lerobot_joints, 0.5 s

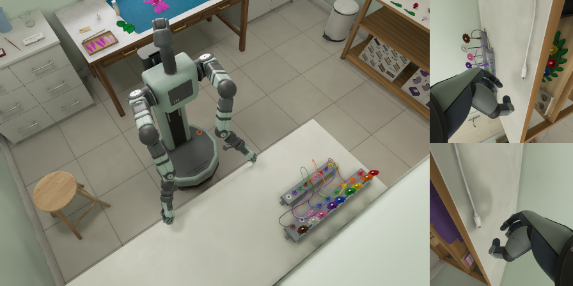R joints 115 14 1 91 30 26 -29, 576 -424 50, 1 -65 -76, 100 0 1, 12, tips 14 22 91, 15 57 92, 5 37 63, -8 34 55. L joints 115 -11 25 95 55 18 -9, 563 171 62, 8 63 -77, -99 15 1, 13, tips 15 -22 91, 15 -57 92, 5 -37 62, -8 -34 55. Torso joints 683. Base. Camera 1103 -433 1570, -42 27 -86, 58 81 -3
{"right_j1.pos": 114.7, "right_j2.pos": 14.5, "right_j3.pos": 1.5, "right_j4.pos": 91.5, "right_j5.pos": 29.7, "right_j6.pos": 26.1, "right_j7.pos": -28.7, "right_grip.pos": 15, "right_thumb_x.pos": 14.3, "right_thumb_y.pos": 22.1, "right_thumb_z.pos": 90.8, "right_index_x.pos": 14.8, "right_index_y.pos": 57.0, "right_index_z.pos": 91.6, "right_middle_x.pos": 5.5, "right_middle_y.pos": 36.8, "right_middle_z.pos": 62.6, "right_ring_x.pos": -8.3, "right_ring_y.pos": 33.7, "right_ring_z.pos": 55.4, "left_j1.pos": 114.8, "left_j2.pos": -11.0, "left_j3.pos": 25.0, "left_j4.pos": 94.6, "left_j5.pos": 55.1, "left_j6.pos": 17.6, "left_j7.pos": -9.5, "left_grip.pos": 16, "left_thumb_x.pos": 14.5, "left_thumb_y.pos": -21.5, "left_thumb_z.pos": 90.8, "left_index_x.pos": 14.8, "left_index_y.pos": -56.9, "left_index_z.pos": 91.8, "left_middle_x.pos": 5.3, "left_middle_y.pos": -36.8, "left_middle_z.pos": 62.4, "left_ring_x.pos": -8.3, "left_ring_y.pos": -33.7, "left_ring_z.pos": 55.3, "t1.pos": 682.9, "forward.pos": 0.0, "left.pos": 0.0, "turn_left.pos": 0.0}

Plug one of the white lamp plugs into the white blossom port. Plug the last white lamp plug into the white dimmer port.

{"right_j1.pos": 114.2, "right_j2.pos": 14.5, "right_j3.pos": 1.5, "right_j4.pos": 90.8, "right_j5.pos": 29.6, "right_j6.pos": 26.1, "right_j7.pos": -28.7, "right_grip.pos": 16, "right_thumb_x.pos": 14.3, "right_thumb_y.pos": 22.1, "right_thumb_z.pos": 90.8, "right_index_x.pos": 14.8, "right_index_y.pos": 57.0, "right_index_z.pos": 91.6, "right_middle_x.pos": 5.5, "right_middle_y.pos": 36.8, "right_middle_z.pos": 62.7, "right_ring_x.pos": -8.3, "right_ring_y.pos": 33.7, "right_ring_z.pos": 55.5, "left_j1.pos": 110.5, "left_j2.pos": -11.6, "left_j3.pos": 22.8, "left_j4.pos": 87.7, "left_j5.pos": 52.7, "left_j6.pos": 17.1, "left_j7.pos": -12.6, "left_grip.pos": 16, "left_thumb_x.pos": 14.6, "left_thumb_y.pos": -21.7, "left_thumb_z.pos": 90.7, "left_index_x.pos": 14.8, "left_index_y.pos": -57.0, "left_index_z.pos": 91.7, "left_middle_x.pos": 5.4, "left_middle_y.pos": -36.7, "left_middle_z.pos": 61.8, "left_ring_x.pos": -8.2, "left_ring_y.pos": -33.7, "left_ring_z.pos": 55.4, "t1.pos": 682.8, "forward.pos": 0.0, "left.pos": 0.0, "turn_left.pos": 0.0}
